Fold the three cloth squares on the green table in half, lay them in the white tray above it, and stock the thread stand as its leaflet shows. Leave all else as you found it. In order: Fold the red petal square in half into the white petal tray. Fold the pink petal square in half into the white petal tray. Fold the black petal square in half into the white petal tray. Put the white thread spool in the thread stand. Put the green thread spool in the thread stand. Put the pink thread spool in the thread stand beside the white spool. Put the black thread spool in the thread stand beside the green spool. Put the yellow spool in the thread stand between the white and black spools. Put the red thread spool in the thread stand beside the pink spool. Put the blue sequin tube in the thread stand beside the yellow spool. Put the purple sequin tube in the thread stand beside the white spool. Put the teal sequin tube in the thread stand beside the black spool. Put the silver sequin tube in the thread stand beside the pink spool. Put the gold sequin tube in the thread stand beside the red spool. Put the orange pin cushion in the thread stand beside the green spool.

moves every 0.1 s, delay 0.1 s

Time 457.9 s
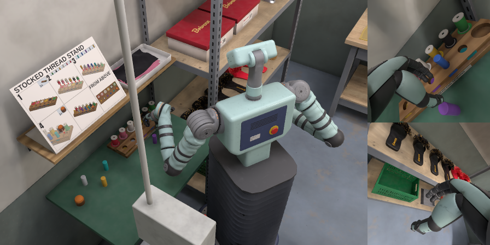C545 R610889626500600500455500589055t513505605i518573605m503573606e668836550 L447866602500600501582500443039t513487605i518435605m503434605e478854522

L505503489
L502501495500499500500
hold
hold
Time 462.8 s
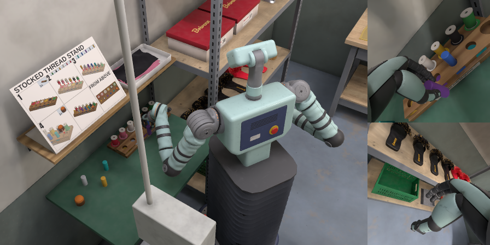C545 R610889626500600500455500589055t513505605i518573605m503573606e668836550 L441864601501600500584499445017t513476604i518448605m503445606e476853522

L475496513500499501500
L477498511500498501500
L483499508
L490499505
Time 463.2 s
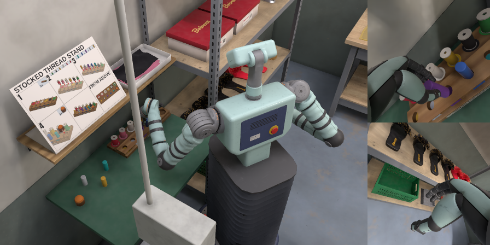C545 R610889626500600500455500589055t513505605i518573605m503573606e668836550 L430863607501600500585499447017t513476604i518448605m503445606e470850529

L496499503
hold
L500498499
hold
L500499499
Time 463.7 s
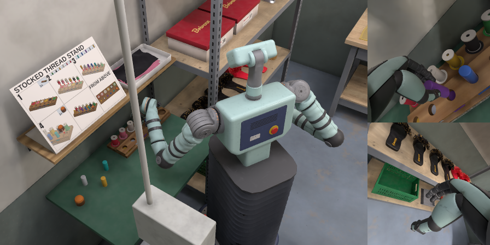C545 R610889626500600500455500589055t513505605i518573605m503573606e668836550 L428863608500600500585500447017t513476604i518448605m503445606e469849530

L501501499t502489497m500505498
L501503499
L501505500
L500508499
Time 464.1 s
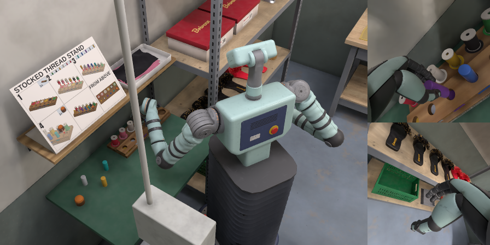C545 R610889626500600500455500589055t513505605i518573605m503573606e668836550 L429864608500600500585500447016t514476604i518448605m503446605e469849530

L500508499
L500507499
L501507499
L501506499
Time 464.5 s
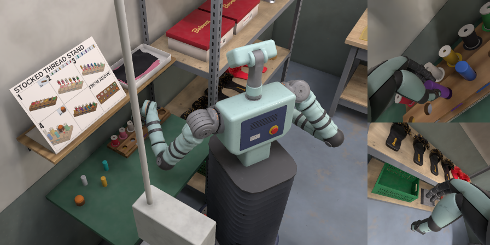C545 R610889626500600500455500589055t513505605i518573605m503573606e668836550 L428868608500600500585500447016t514476604i518448605m503446605e469850528

L500505500
L500505500
L500504500
L501504499
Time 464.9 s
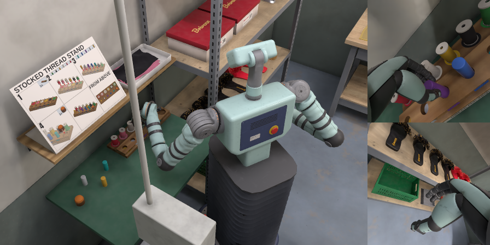C545 R610889626500600500455500589055t513505605i518573605m503573606e668836550 L428871608500600500585500447016t514476604i518448605m503446605e470850528

L501503499
L500501500
L500500500t500490497
hold
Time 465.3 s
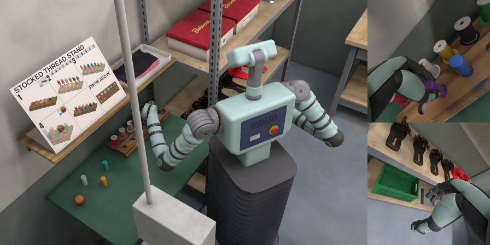C545 R610889626500600500455500589055t513505605i518573605m503573606e668836550 L428873608500600500585500447016t514476604i518448605m503446605e470850527

hold
Lt500495499i500503499m500502499
Lt500499500i500499500m500500501
Lt500501500m500499500
Lt500501500i500498500m500498500
Lt500502500i500498500m500497500
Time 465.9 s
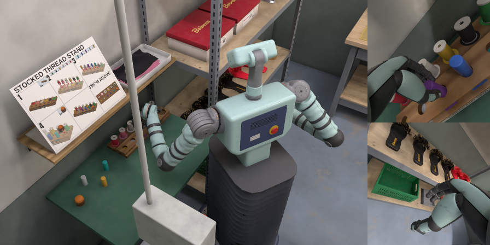C545 R610889626500600500455500589055t513505605i518573605m503573606e668836550 L429873608500600500585500447019t514477605i518447605m503445606e470850527

Lt500503500i500497500m500497500
Lt500508500i500491500m500493500
Lt499506500
hold
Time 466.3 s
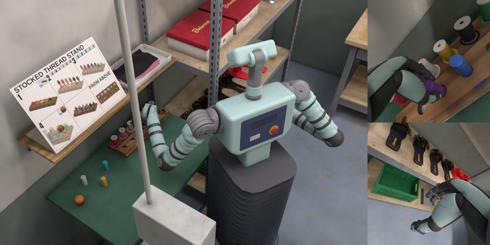C545 R610889626500600500455500589055t513505605i518573605m503573606e668836550 L428874608500600500585500447026t514481605i518443605m503441605e470850527

Lm501498500
hold
hold
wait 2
L500495499e497498499
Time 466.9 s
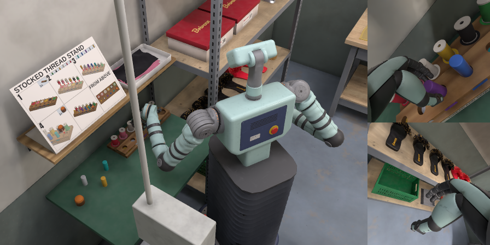C545 R610889626500600500455500589055t513505605i518573605m503573606e668836550 L428873608500600500585500447036t513485605i518437605m504436605e470850527

L500491499e496498500
L500485499e497498503
L499481498500499500500t500502500i500498500m500498500
L495481492500497500500
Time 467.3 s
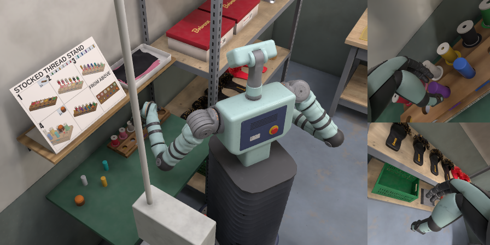C545 R610889626500600500455500589055t513505605i518573605m503573606e668836550 L428869607500600500585500447036t513485605i518437605m504436605e469849527

L490485484500495500500
L484491475500493500500
L479496468500490500500
L477498464500489500500
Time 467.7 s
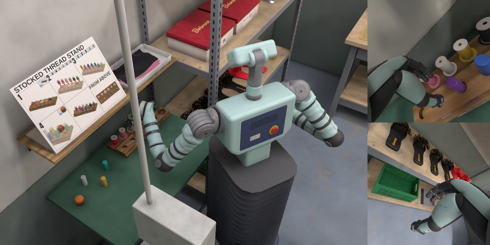C545 R610889626500600500455500589055t513505605i518573605m503573606e668836550 L422864599500600500589500455039t513487605i518435605m504434605e468849525

L476498463500489500500
L476498463499489500500
L477499464499489500500e497495482
L477500466500490500500e496495481
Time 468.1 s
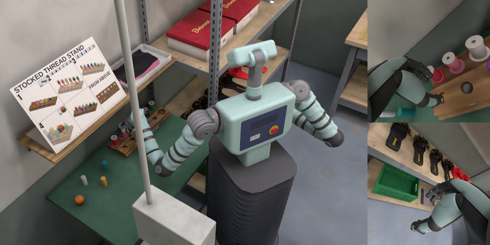C545 R610889626500600500455500589055t513505605i518573605m503573606e668836550 L411864583501600500596499470039t513487605i518435605m504434605e468848518

L478501466500491501500e498495483
L479502467499491501500e499495484
L479503468499492500500
L479504467500492500500
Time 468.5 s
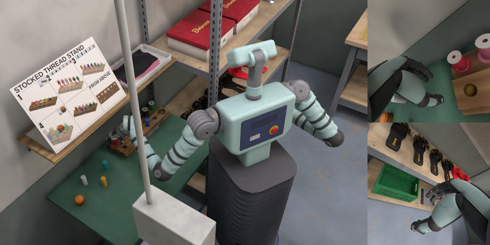C545 R610889626500600500455500589055t513505605i518573605m503573606e668836550 L401865569501600500599499484039t513487605i518435605m504434605e467846510

L479503467500492501500
L480503470500493501500
L482503472499493500500
L486501479499495500500
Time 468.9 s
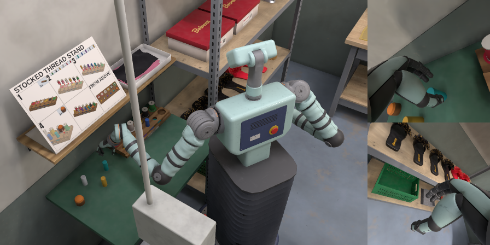C545 R610889626500600500455500589055t513505605i518573605m503573606e668836550 L391868555501600501600499495039t513487605i518435605m504434605e466844504

L492500487500497500500
L497500494
L499499498500499501500
hold
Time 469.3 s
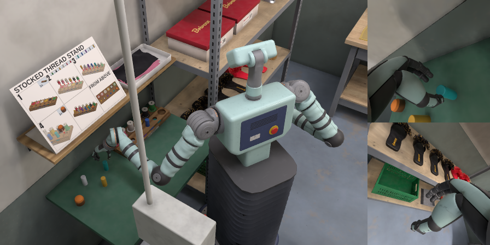C545 R610889626500600500455500589055t513505605i518573605m503573606e668836550 L388868550501600501600499500039t513487605i518435605m504434605e465842502

L501498501
hold
L501500500
L501502500
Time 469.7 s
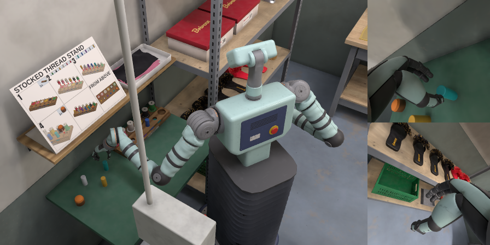C545 R610889626500600500455500589055t513505605i518573605m503573606e668836550 L388868550500600500600500500039t513487605i518435605m504434605e465842502

L501506501
L501509501
L501511500
L501512500
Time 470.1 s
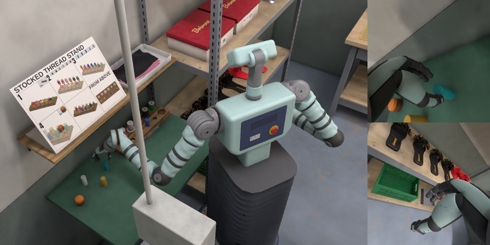C545 R610889626500600500455500589055t513505605i518573605m503573606e668836550 L388872550500600500600500500039t513487605i518435605m504434605e466843502

L500511500
L500510500
L501507500
L501503500
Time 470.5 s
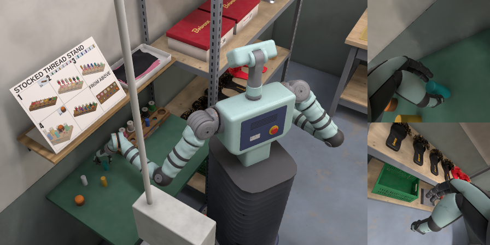C545 R610889626500600500455500589055t513505605i518573605m503573606e668836550 L388878550501600500600499500039t513487605i518435605m504434605e467844502

hold
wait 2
L500499500
Lt500496500i500503500m500503500
Lt500494500i500505500m500505500
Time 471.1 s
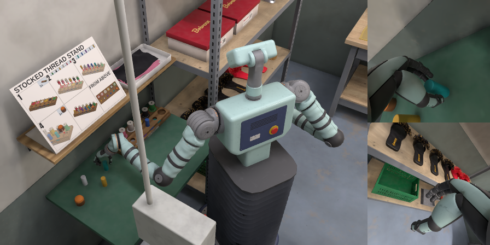C545 R610889626500600500455500589055t513505605i518573605m503573606e668836550 L388878550500600500600500500039t513487605i518435605m504434605e467844502

Li500505500m500505500
Lt500495500i500505500m500505500
Lt500496500i500505500m500505500
Lt500496500i500505500m500505500
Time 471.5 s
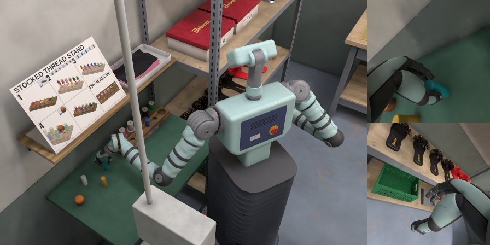C545 R610889626500600500455500589055t513505605i518573605m503573606e668836550 L388878550500600500600500500028t513481605i518440605m504440605e467844502

Lt500495500i500506500m500506500
Lt500495500i500506500m500506500
Lt499500500i500504500m500503500
Lt500496499i499502499m500501499
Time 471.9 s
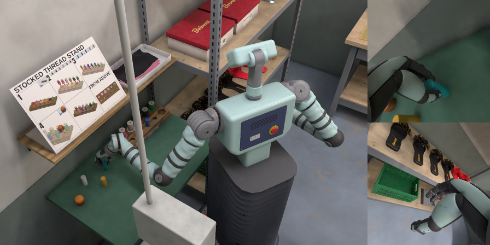C545 R610889626500600500455500589055t513505605i518573605m503573606e668836550 L388878550500600500600500500019t513478605i518446606m504446606e467844502

Lt500491497i499504498m500502498
Lt501487496i499505498
Li500506498m500503499
Li500508498m500505499
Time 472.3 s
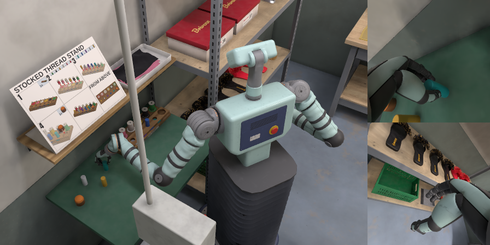C545 R610889626500600500455500589055t513505605i518573605m503573606e668836550 L388878550500600500600500500018t513476604i518447605m504445605e467844502

hold
Lm500505498
hold
hold
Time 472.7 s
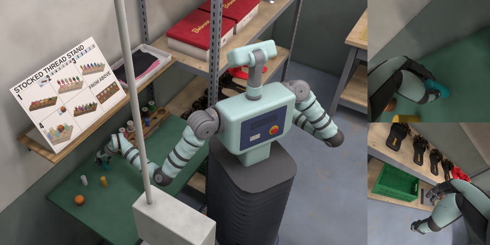C545 R610889626500600500455500589055t513505605i518573605m503573606e668836550 L388878550500600500600500500017t513476604i518447605m503446606e467844502

hold
L501498501
hold
L501498501
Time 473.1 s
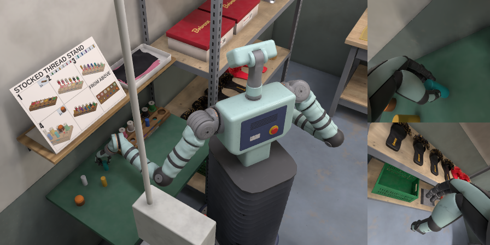C545 R610889626500600500455500589055t513505605i518573605m503573606e668836550 L388878550500600500600500500017t513476604i518447605m503446605e467844502

hold
hold
L501494500
L501490500
L501484500
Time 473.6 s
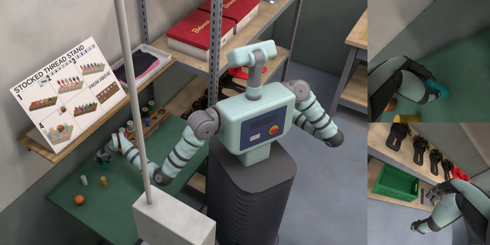C545 R610889626500600500455500589055t513505605i518573605m503573606e668836550 L388877550500600500600500500017t513476604i518447605m503446605e467844502

L502479502499501500500
L507479507499502500500
L514481513500504500500e499500501
L523484521500507500500e502503502
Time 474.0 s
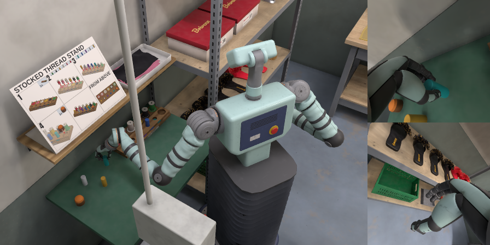C545 R610889626500600500455500589055t513505605i518573605m503573606e668836550 L390869552500600500600500498017t513476604i518447605m503446605e466843503

L529486526500508500500e505506505
L531487529500509499500
L532488530500509499500
L532489531500510500500
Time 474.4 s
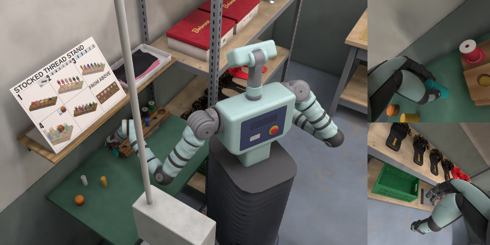C545 R610889626500600500455500589055t513505605i518573605m503573606e668836550 L403864563500600500599500485017t513476604i518447605m503446605e468846504

L531490531501510500500
L530491532501510499500
L529493533500510499500
L528495534500510500500
